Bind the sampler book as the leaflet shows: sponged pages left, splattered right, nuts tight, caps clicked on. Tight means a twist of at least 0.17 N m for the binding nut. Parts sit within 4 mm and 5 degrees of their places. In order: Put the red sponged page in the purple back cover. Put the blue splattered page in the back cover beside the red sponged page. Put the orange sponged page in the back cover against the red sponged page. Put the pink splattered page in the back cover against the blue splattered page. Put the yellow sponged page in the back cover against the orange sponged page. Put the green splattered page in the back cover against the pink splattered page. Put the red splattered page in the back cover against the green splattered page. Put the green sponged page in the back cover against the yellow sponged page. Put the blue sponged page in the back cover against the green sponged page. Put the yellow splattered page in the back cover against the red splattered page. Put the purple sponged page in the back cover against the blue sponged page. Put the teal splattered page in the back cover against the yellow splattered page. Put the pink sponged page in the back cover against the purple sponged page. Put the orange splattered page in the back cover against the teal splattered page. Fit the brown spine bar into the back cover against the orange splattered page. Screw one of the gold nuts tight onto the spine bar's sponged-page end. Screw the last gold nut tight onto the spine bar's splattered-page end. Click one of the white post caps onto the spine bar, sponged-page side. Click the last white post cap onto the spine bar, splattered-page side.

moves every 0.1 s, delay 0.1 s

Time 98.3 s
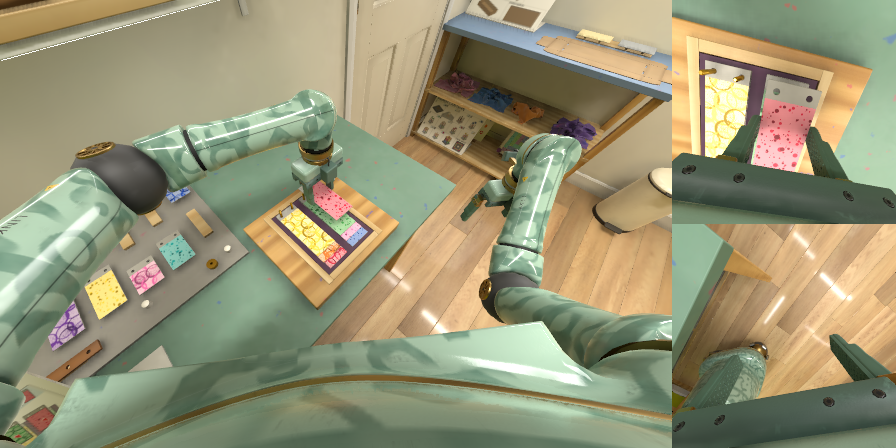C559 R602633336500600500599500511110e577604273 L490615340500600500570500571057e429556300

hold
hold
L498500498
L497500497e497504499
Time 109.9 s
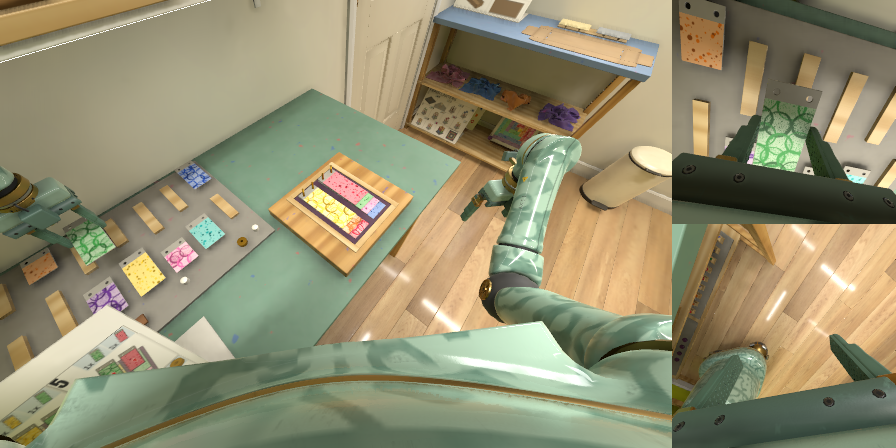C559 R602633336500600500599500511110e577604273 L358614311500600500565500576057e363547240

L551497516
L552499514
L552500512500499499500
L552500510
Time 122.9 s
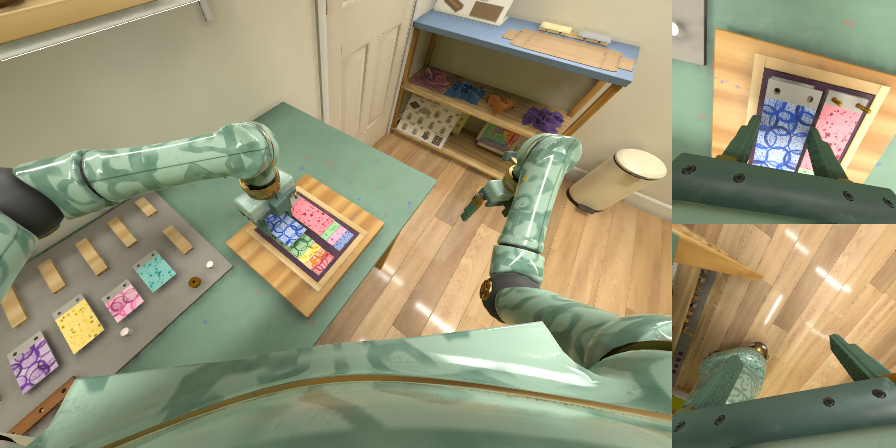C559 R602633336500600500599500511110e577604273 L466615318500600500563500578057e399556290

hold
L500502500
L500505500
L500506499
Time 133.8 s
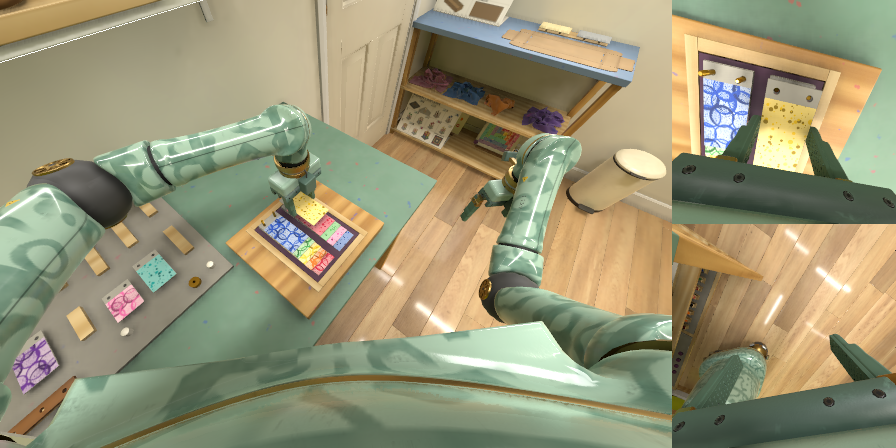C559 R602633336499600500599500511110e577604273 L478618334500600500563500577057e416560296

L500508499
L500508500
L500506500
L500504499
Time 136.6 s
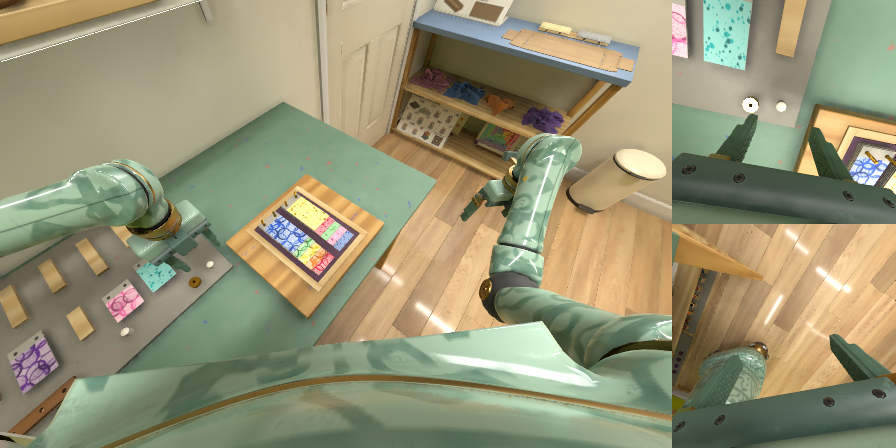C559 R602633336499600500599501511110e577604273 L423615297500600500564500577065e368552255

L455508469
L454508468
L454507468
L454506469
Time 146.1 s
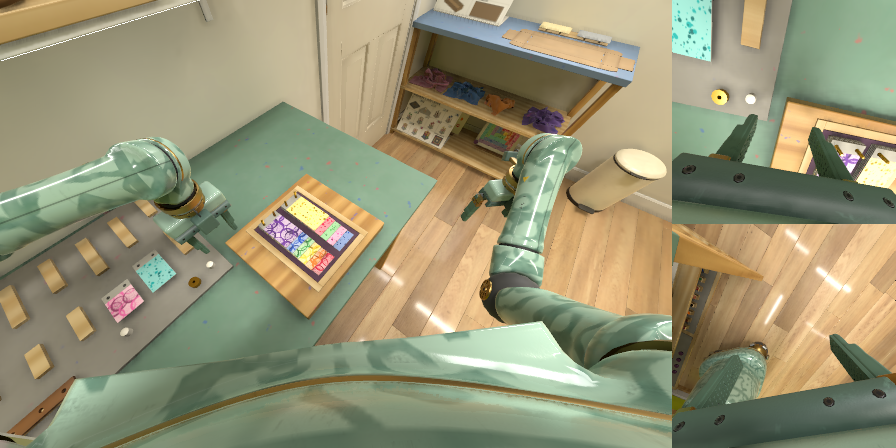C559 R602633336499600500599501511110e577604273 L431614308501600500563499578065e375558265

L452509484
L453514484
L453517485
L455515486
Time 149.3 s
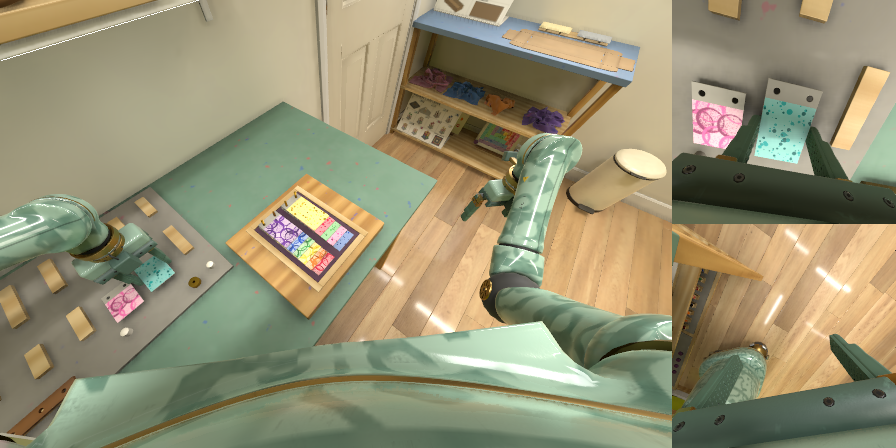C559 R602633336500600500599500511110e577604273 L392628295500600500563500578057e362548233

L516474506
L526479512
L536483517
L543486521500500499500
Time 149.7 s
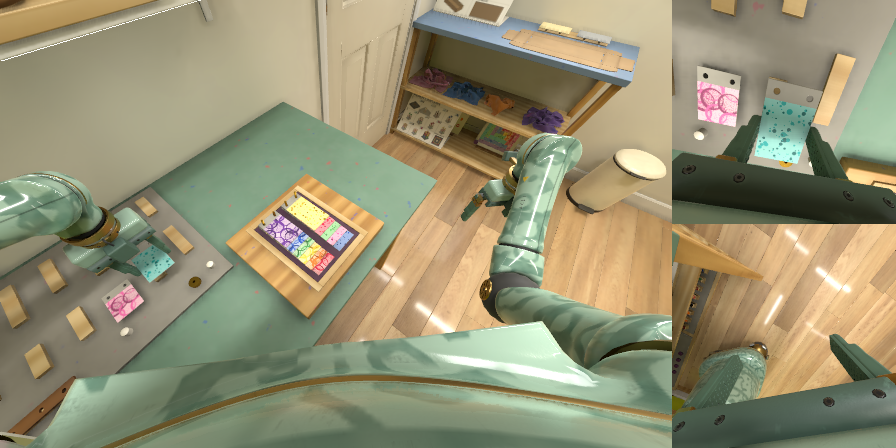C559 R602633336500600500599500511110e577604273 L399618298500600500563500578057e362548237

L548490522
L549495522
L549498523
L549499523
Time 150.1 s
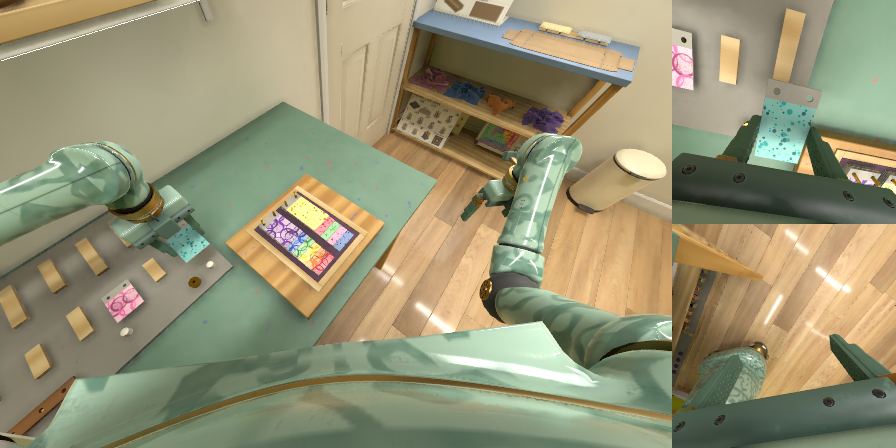C559 R602633336500600500599500511110e577604273 L419614307500600500563500578057e369556254

L549500523
L549500522
L549499522
L549499523
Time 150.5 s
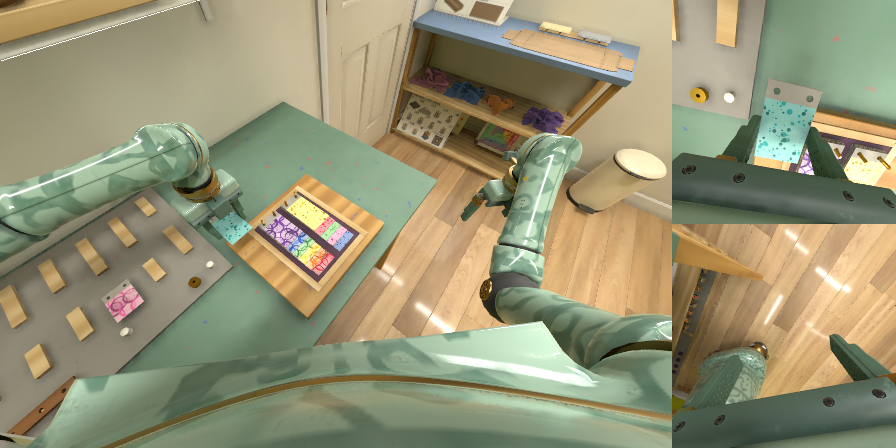C559 R602633336500600500599500511110e577604273 L441614317500600499563501578057e383560274

L549500523
L549501522
L547501522
L543502520
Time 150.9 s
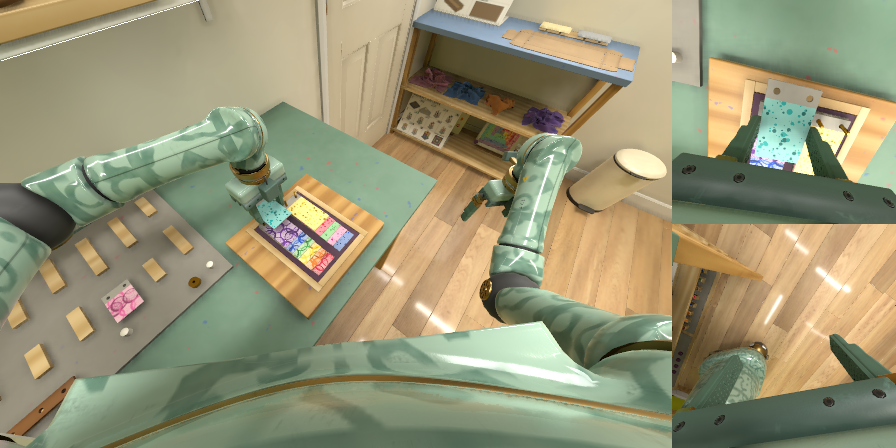C559 R602633336500600500599500511110e577604273 L463614327500600499563501578057e401561289

L534502516e535504512
L523501511e524505507
L512501505
L504501502
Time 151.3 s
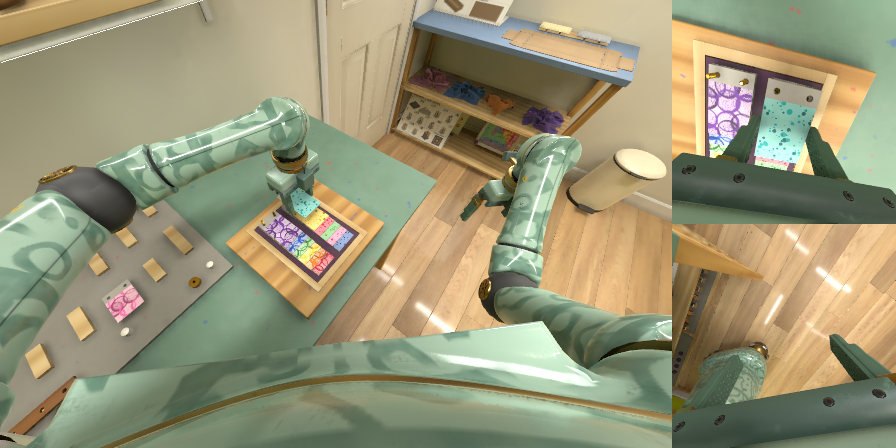C559 R602633336499600500599501511110e577604273 L478615334500600499563501578057e416562296

hold
hold
L499500498
L498500496
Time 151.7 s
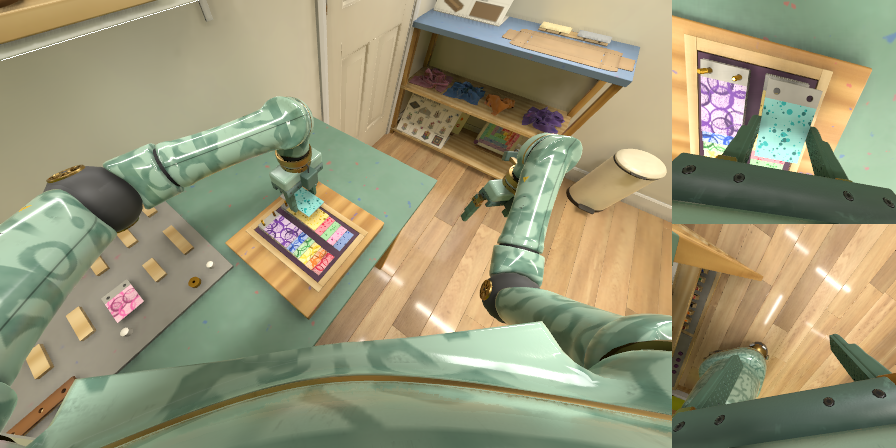C559 R602633336500600500599500511110e577604273 L479615335500600500563500578057e418562296

L497501496
L497501496
L498502498
L500504499
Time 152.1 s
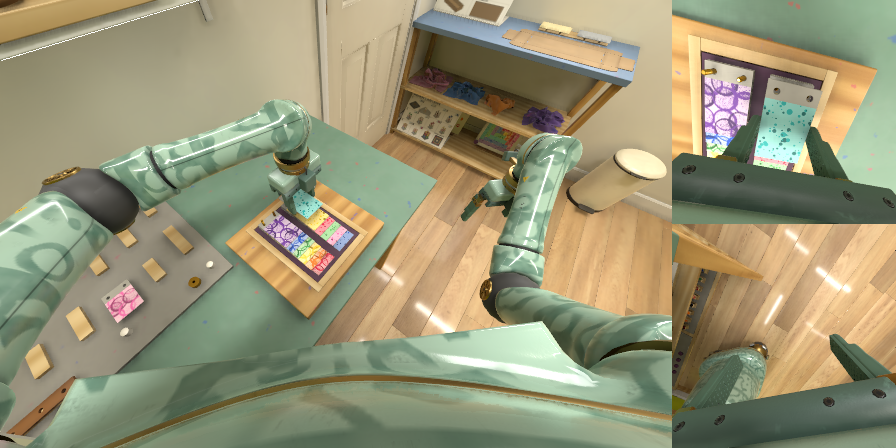C559 R602633336499600500599501511110e577604273 L478615334500600500563500578057e416562295

L500505499
L500506499
L500508500
L500509500
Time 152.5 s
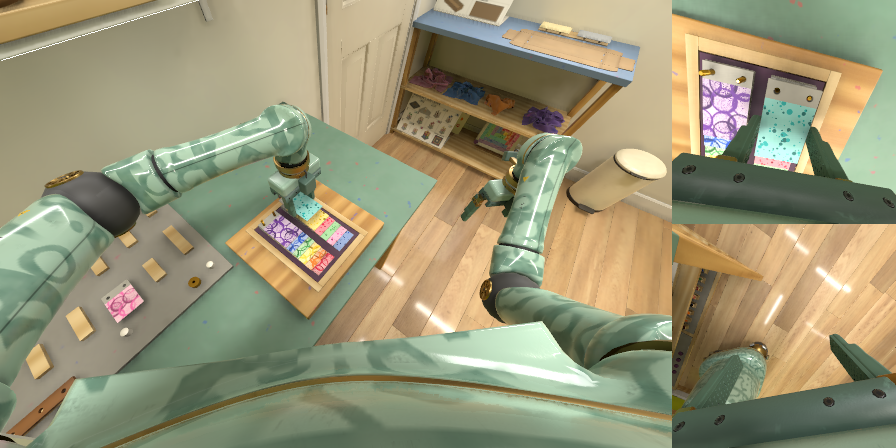C559 R602633336499600500599501511110e577604273 L478617333500600500563500578057e416564295

L500508500
L500505499
L500503499
hold
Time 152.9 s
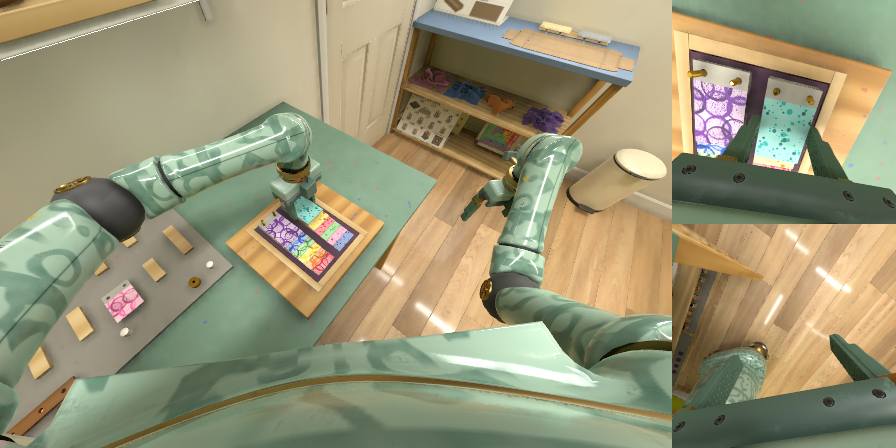C559 R602633336499600500599501511110e577604273 L478621333500600500563500578057e417566294

hold
hold
L500499499500500500510
L500499500500500500508
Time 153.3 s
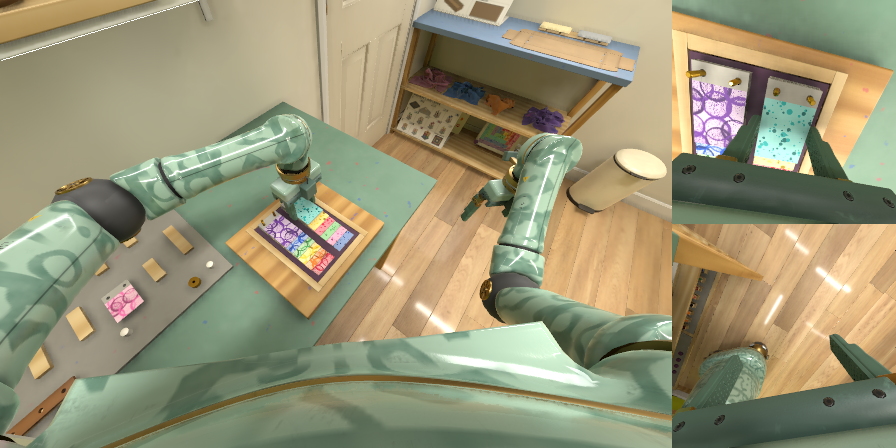C559 R602633336499600500599500511110e577604273 L478621333500600500563500578059e417566294

hold
hold
L500496499
L499490499
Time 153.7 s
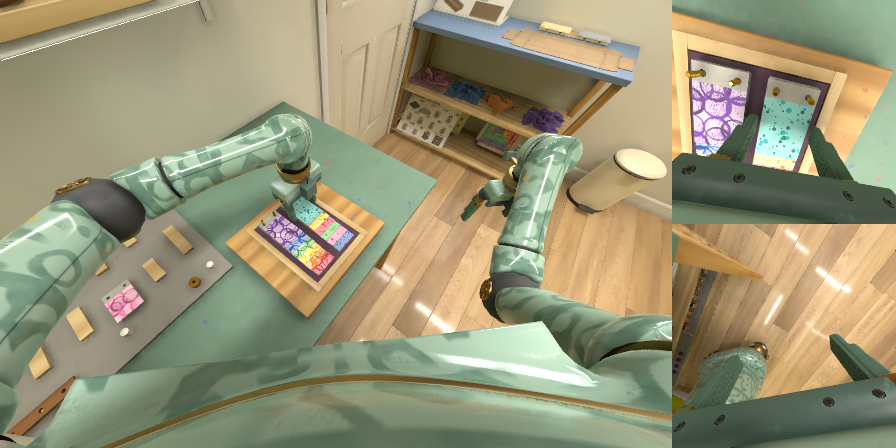C559 R602633336499600500599500511110e577604273 L478621334500600500563500578065e417566294

L496485497
L491482494
L481486488
L470493482
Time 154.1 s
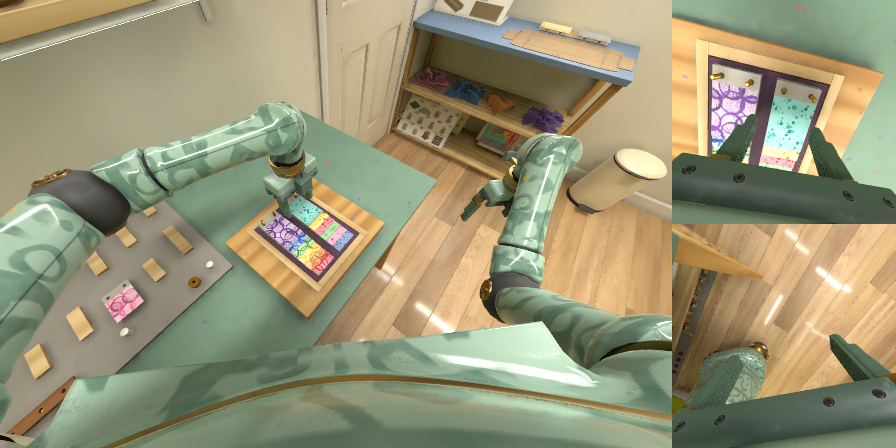C559 R602633336499600500599501511110e577604273 L475615332500600500563500578065e413562294

L462497476e461500480
L456499472e457501474
L454499471e456498470
L454500471e458497467
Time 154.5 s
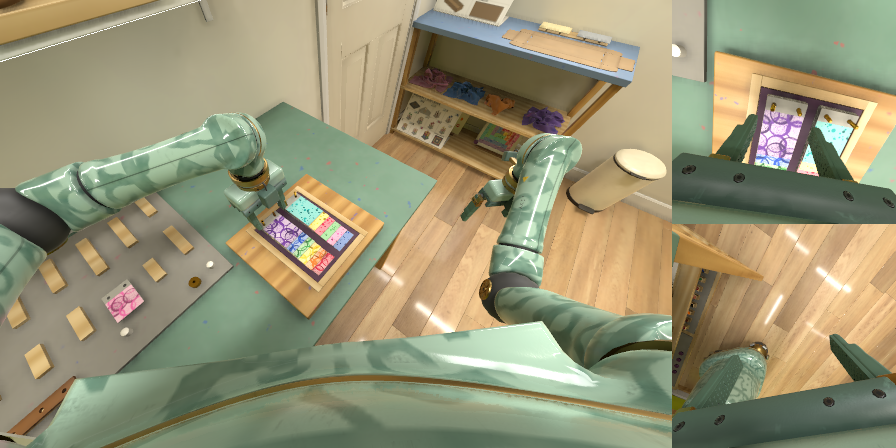C559 R602633336499600500599501511110e577604273 L458614321501600500563499578065e397561286

L453500471e460495463
L452500470e462494459
L453500470
L453501470
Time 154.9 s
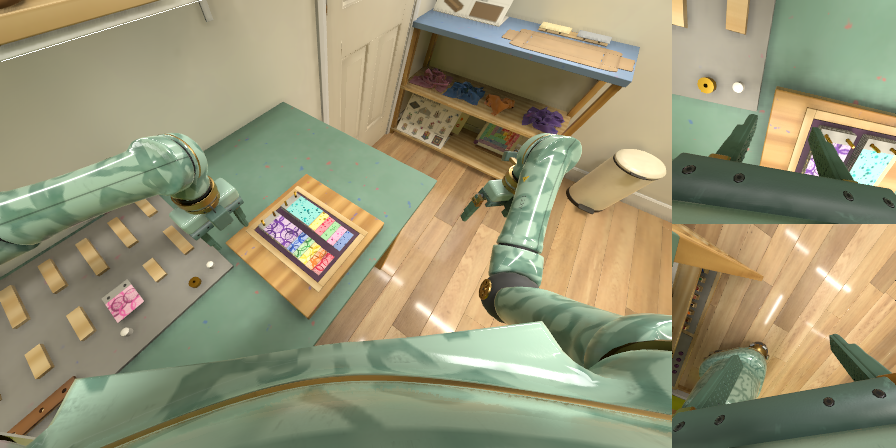C559 R602633336499600500599501511110e577604273 L437613309501600501563499578065e379560270

L453504471
L453507471
L454510471
L455513472
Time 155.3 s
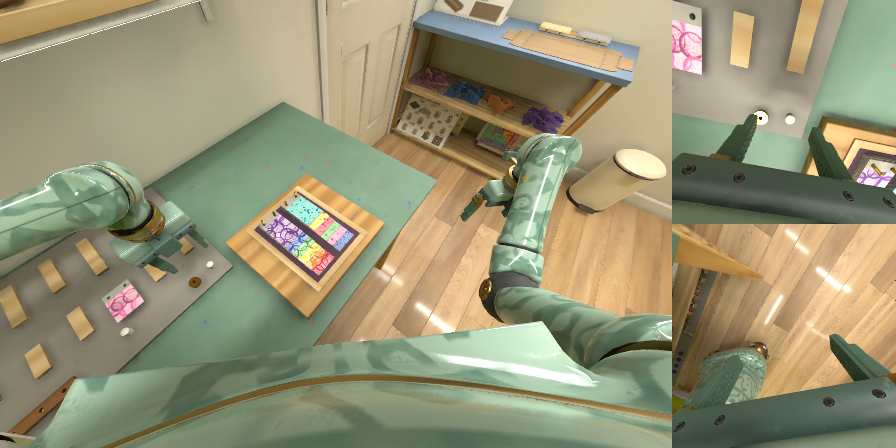C559 R602633336499600500599501511110e577604273 L417616296501600500563499578065e366554248

L455513472
L455511472
L457509473
L459507474
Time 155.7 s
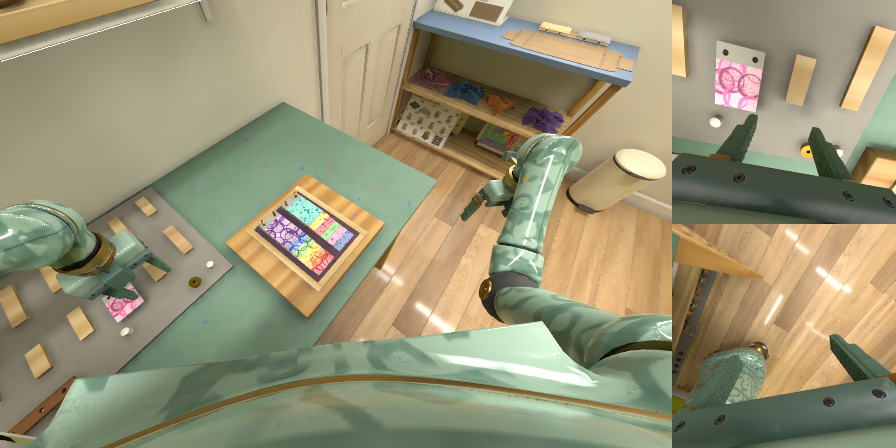C559 R602633336499600500599501511110e577604273 L397622284501600500563500578065e361543228

L467504480
L477502486
L488501492
hold
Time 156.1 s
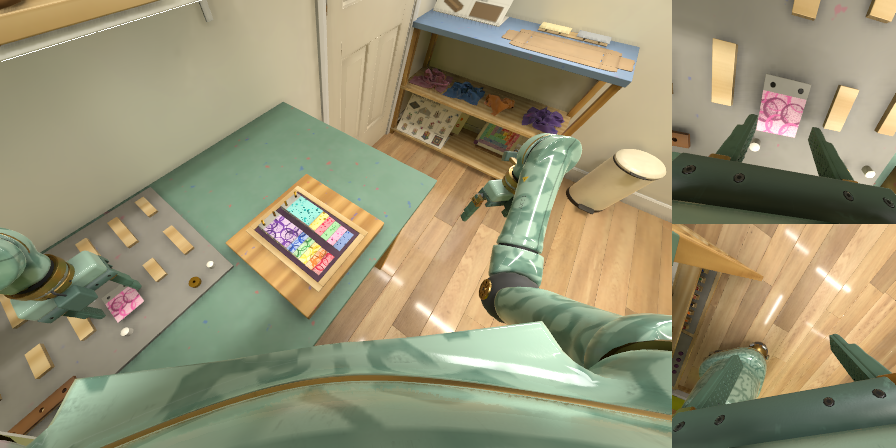C559 R602633336499600500599501511110e577604273 L384623277501600500563500578065e361534217

L499500499
hold
hold
L500503500
L500506499
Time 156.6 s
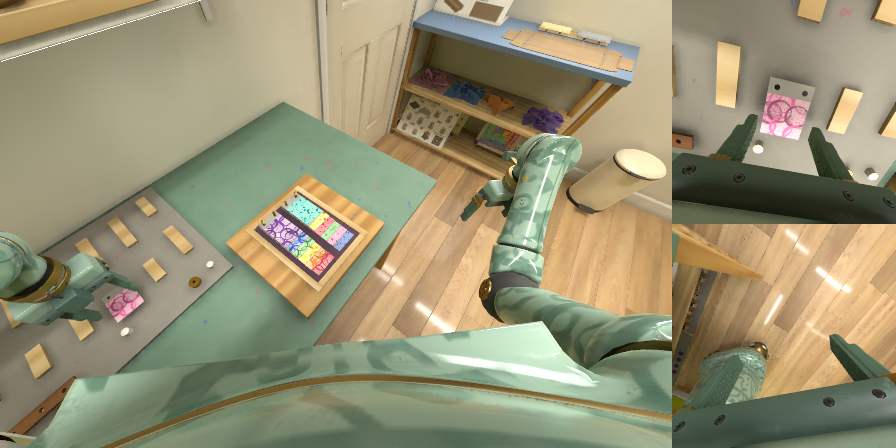C559 R602633336499600500599500511110e577604273 L384624276500600500563500578065e361533217

L500508499
L500509499
L501509500
L500507500
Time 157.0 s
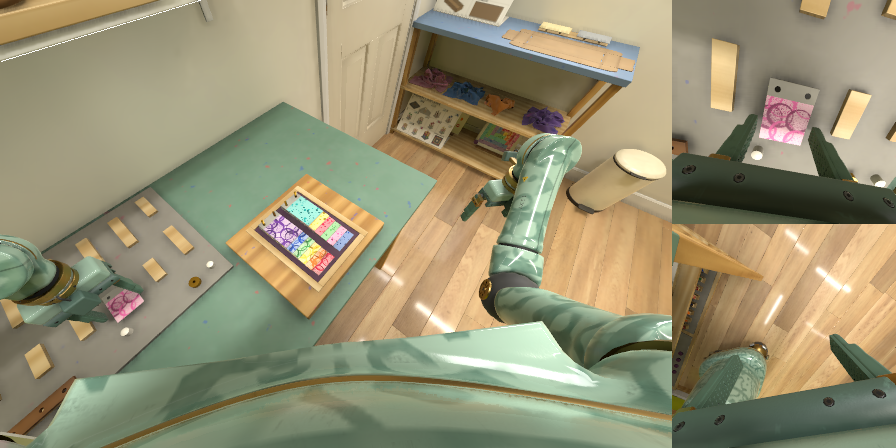C559 R602633336499600500599500511110e577604273 L384628276500600500563500578065e361534218

L500506499
L500505499
hold
hold
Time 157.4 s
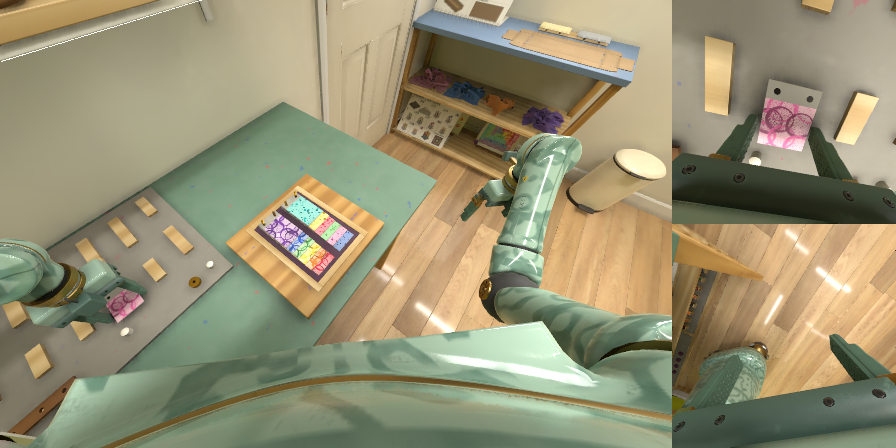C559 R602633336500600500599500511110e577604273 L384630276500600500563500578065e361536219

L500500500
hold
L500500500500501500460
L500499500500501500460
L501499500500500500460
L501499499500500500490
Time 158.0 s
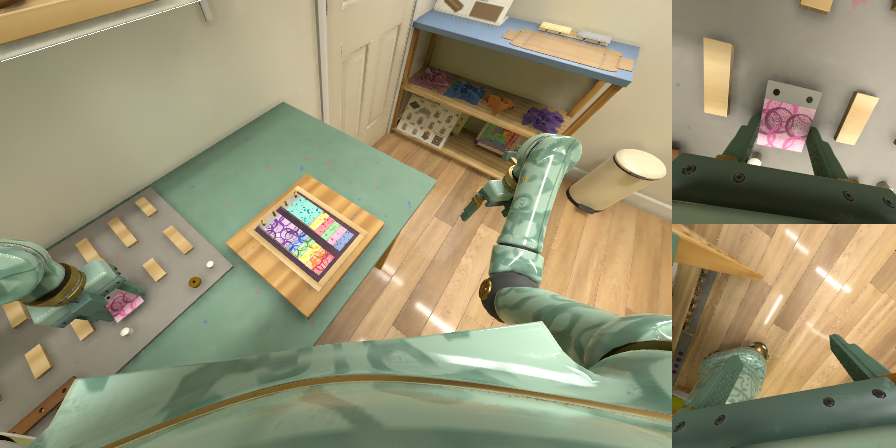C559 R602633336500600500599500511110e577604273 L384630276500600500563500577057e361536219

L500499499500500500490
L500494500500500500490
L500487500
L504480502
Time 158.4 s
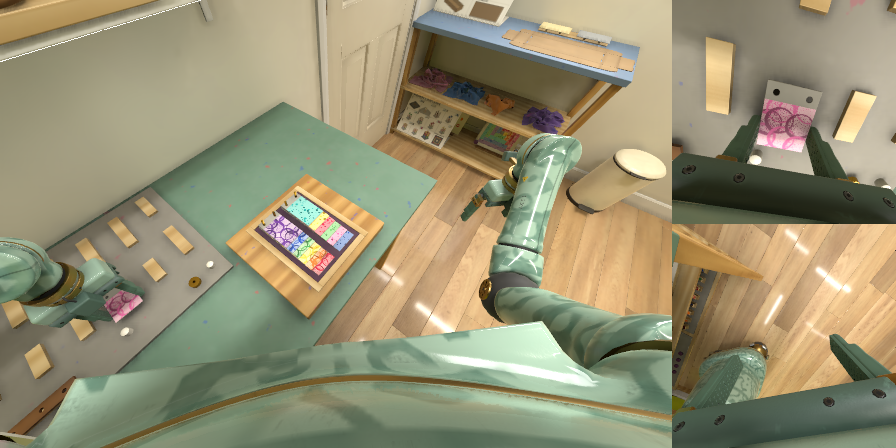C559 R602633336500600500599500511110e577604273 L384629276500600500563500577057e361535219

L509476504
L518481509
L527489514
L537491520
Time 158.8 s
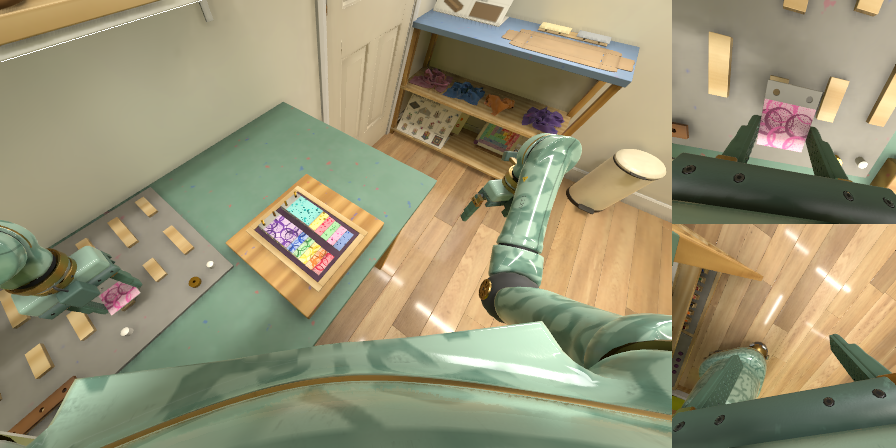C559 R602633336500600500599500511110e577604273 L388620278500600500563500577057e361534218

L544490523
L546489524
L546490524e508528544
L546492524
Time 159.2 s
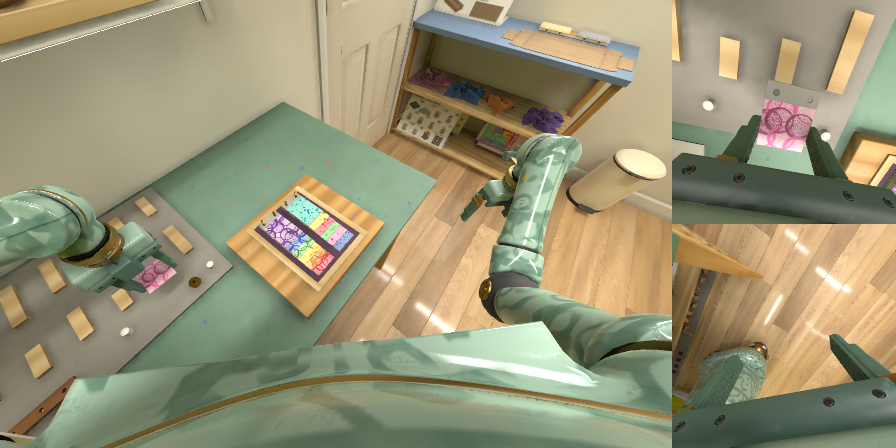C559 R602633336500600500599500511110e577604273 L408616289500600500563500577057e361546232

L547494524
L548497524
L547499525
L547500525501499500500
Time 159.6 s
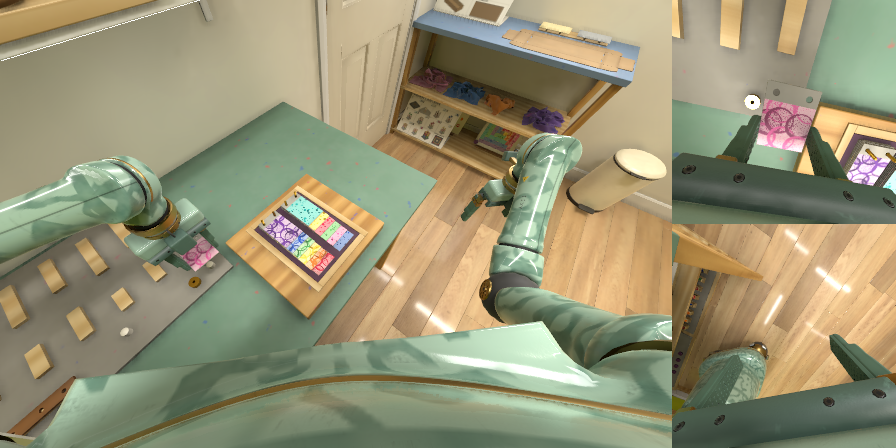C559 R602633336500600500599500511110e577604273 L426614298500600499563500577057e369557254

L548500524
L548500525
L546501524
L543502522
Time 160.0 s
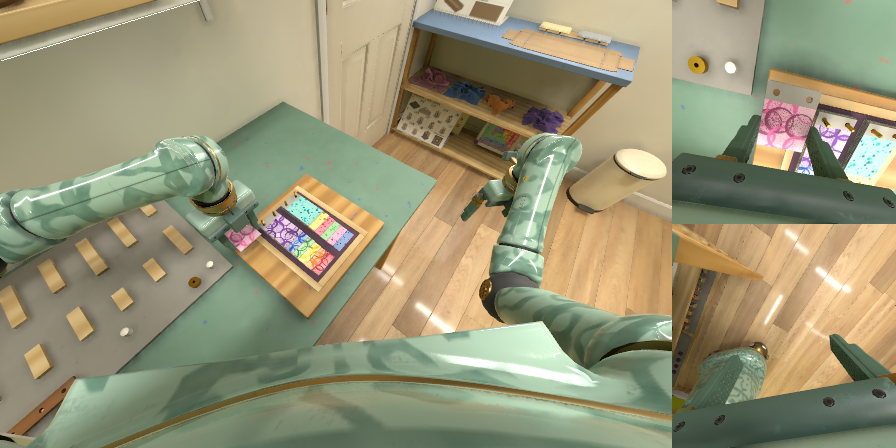C559 R602633336500600500599500511110e577604273 L450614310499600499563501578057e384561275

L538502519e535507525
L527501514
L517501508
L507500504
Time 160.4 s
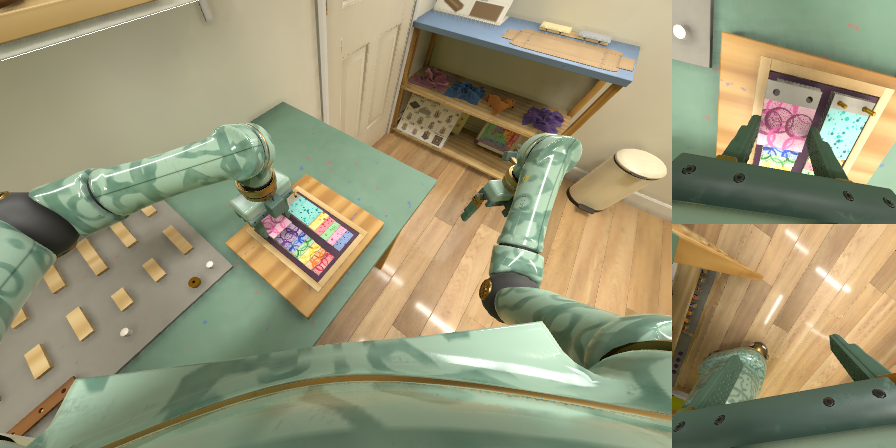C559 R602633336500600500599500511110e577604273 L465614318500600500563501578057e398564286

L501500501
hold
hold
L500502500
L500504500
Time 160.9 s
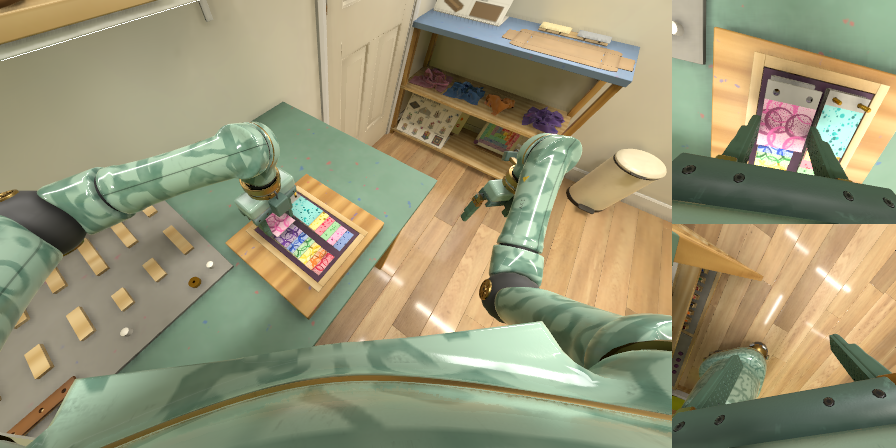C559 R602633336499600500599500511110e577604273 L466615318500600500563500578057e400564287

L500505500
L499506500
L499507500
L500507500
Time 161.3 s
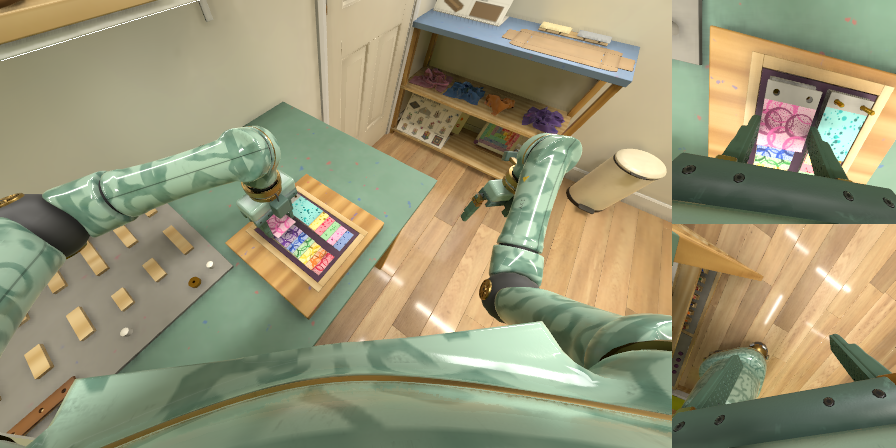C559 R602633336499600500599501511110e577604273 L466617319500600500563500578057e400565287

L500507499
L500508499
L500505500
hold
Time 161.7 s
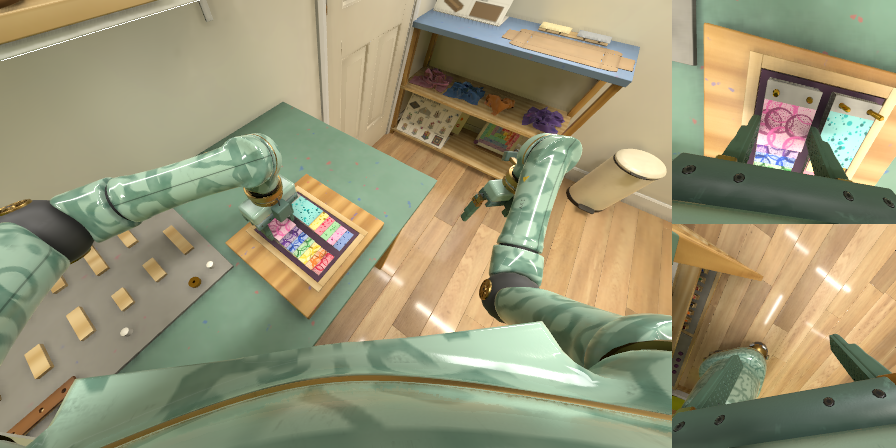C559 R602633336499600500599501511110e577604273 L465620319500600500563500578057e400567286

hold
L500500500500500500510
L500500500500500500508
hold
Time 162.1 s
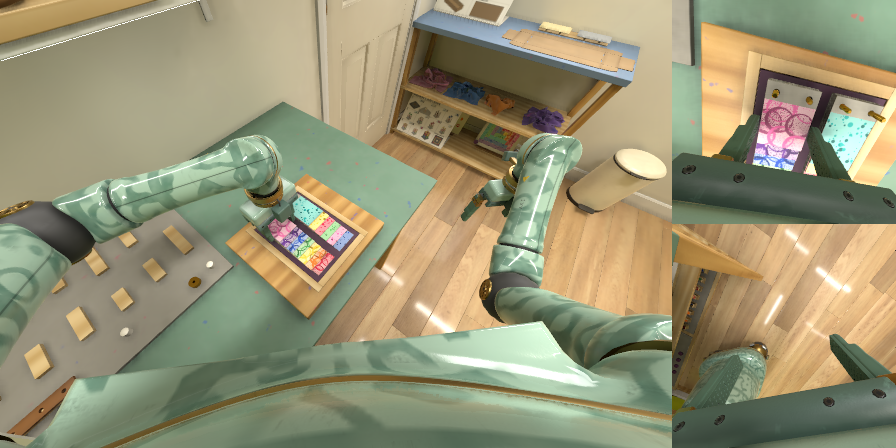C559 R602633336500600500599500511110e577604273 L466621319500600500563500578067e401568286

L500499499
L500498499
L499493500
L497487500
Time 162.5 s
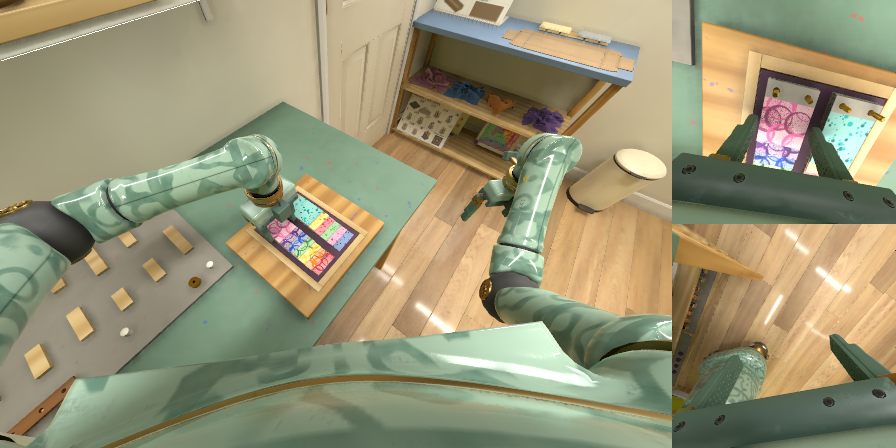C559 R602633336499600500599500511110e577604273 L466620319500600500563500578065e401567286

L488484500
L477485501
L462491502e475494483
L451497503e470498475
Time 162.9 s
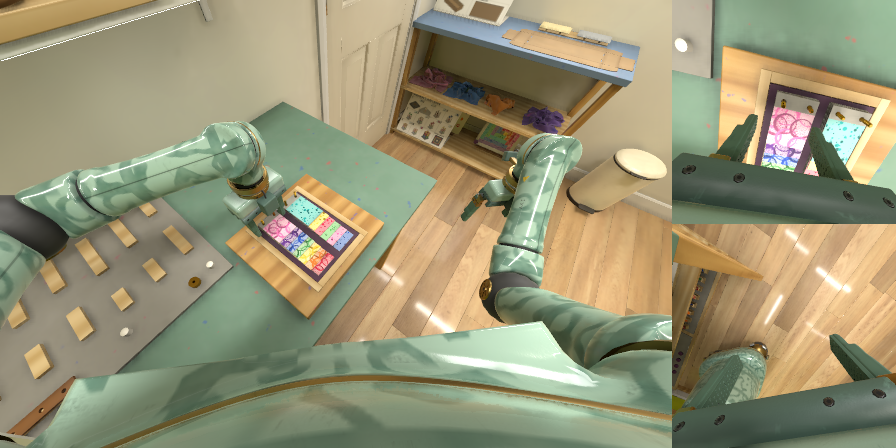C559 R602633336499600500599501511110e577604273 L460615319500600500563500578065e396563285

L446500502e468498472
L445501501e470496471
L445501500e472495470
L444502498
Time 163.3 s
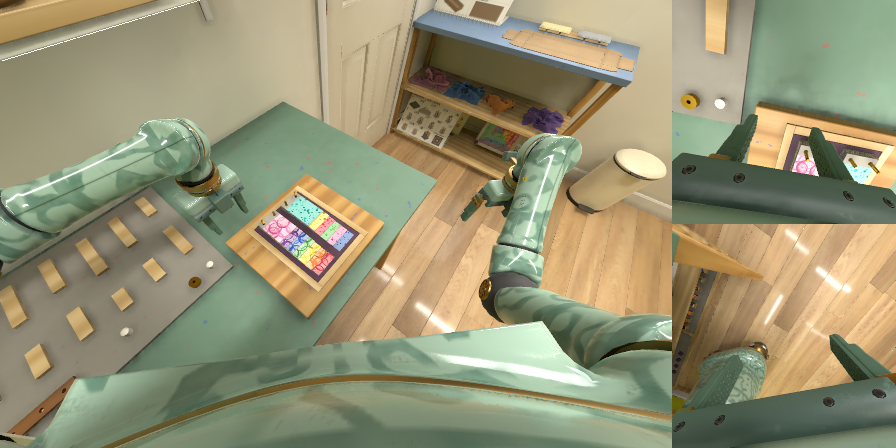C559 R602633336499600500599501511110e577604273 L435614320500600500563500578065e382562273

L445504496
L445504495
L446505493
L446505492
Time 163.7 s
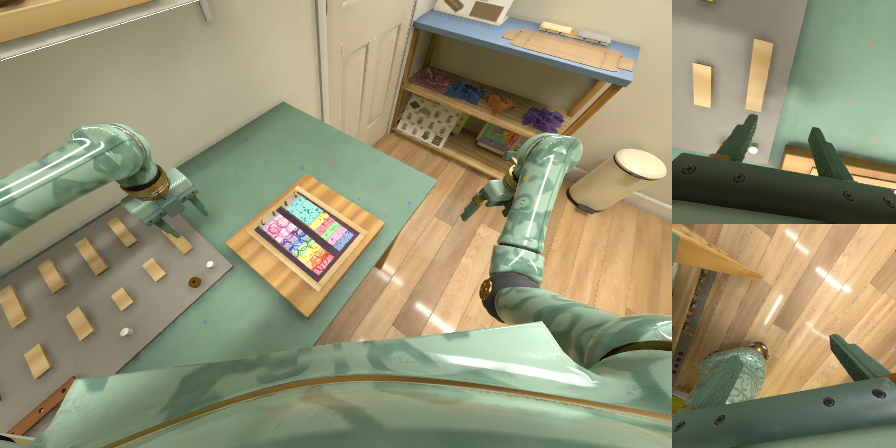C559 R602633336499600500599501511110e577604273 L410616319501600500563500578065e372559259

L446504490
L446503488
L447503485
L448503484
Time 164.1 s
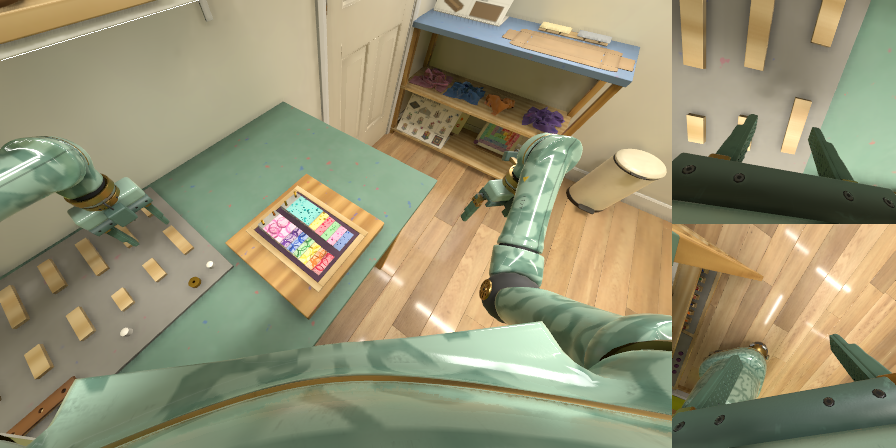C559 R602633336499600500599501511110e577604273 L389618315501600500563500578065e366554246

L448503482
L449502481
L449502478
L449502476
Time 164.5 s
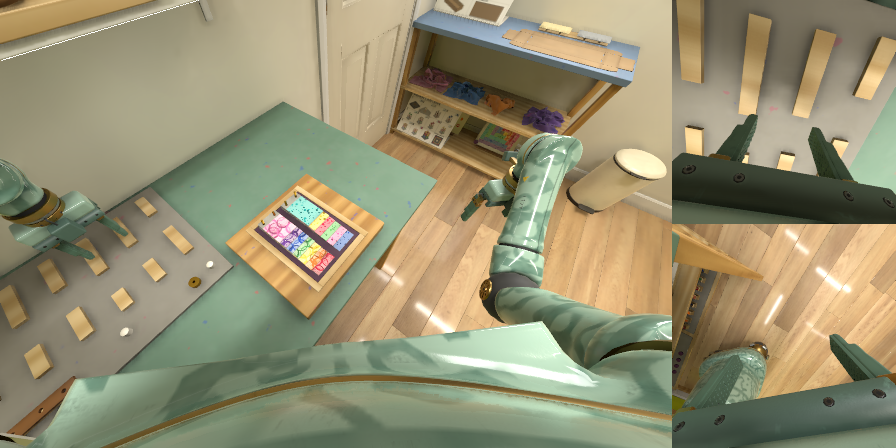C559 R602633336499600500599501511110e577604273 L364620306501600500563499578065e362549236

L450502475
L452502473
L453502471
L454502470
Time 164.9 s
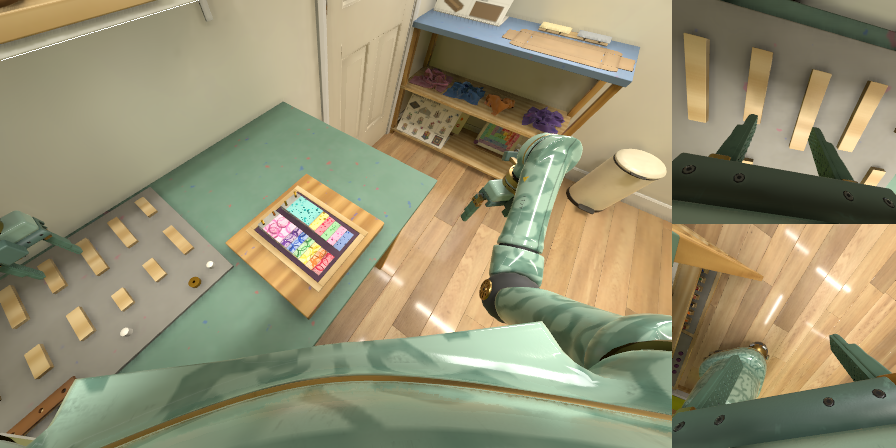C559 R602633336499600500599501511110e577604273 L342621295501600500563499578065e361544229

L455502469
L456501468499500501500
L457502467
L458502466
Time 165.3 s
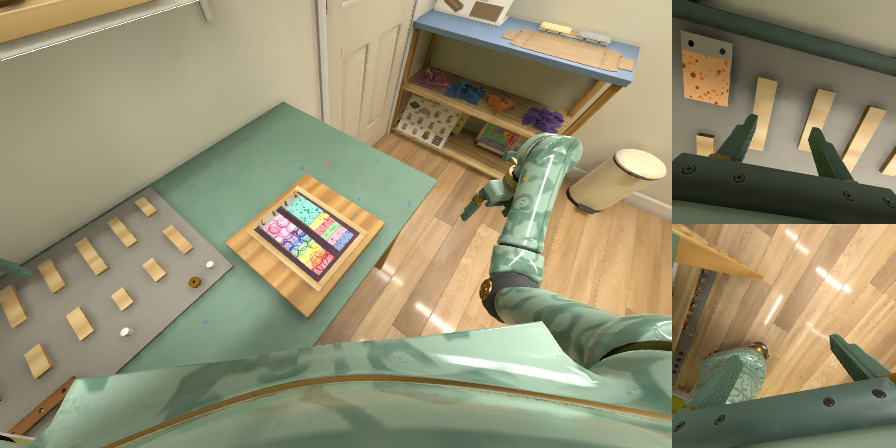C559 R602633336499600500599501511110e577604273 L322622282500600500563500578065e361542226

L460502467
L465502471
L475501479
L485500487
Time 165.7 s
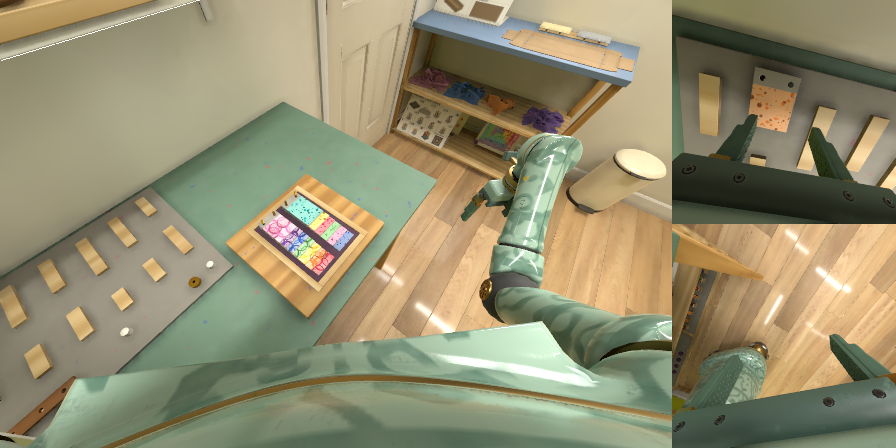C559 R602633336499600500599501511110e577604273 L305623268500600500563500578065e361544227

L494500494
L499500498
hold
L500500500
